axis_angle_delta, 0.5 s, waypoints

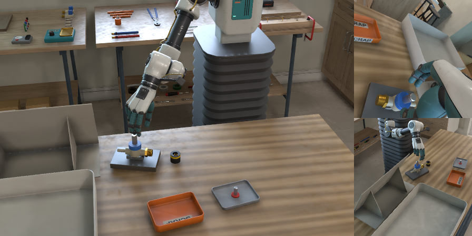R 516 -470 144, 2 -9 -100, 78 -62 7, 49, tips 15 15 125, 24 79 125, 6 79 125, -10 40 66, -21 39 59. Base. Camera 1708 -553 945, -83 14 -54, 17 99 0

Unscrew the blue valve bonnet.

position: -0.3 -2.8 -0.2; rotation: 0.24 0.00 -0.97 23.0; thumb: 0.0 -0.1 0.0; index: 0.0 -0.1 0.0; middle: 0.0 0.0 0.0; ring: 0.0 0.0 0.0; little: 0.1 0.0 -0.1
base: 0.0 0.0 0.0
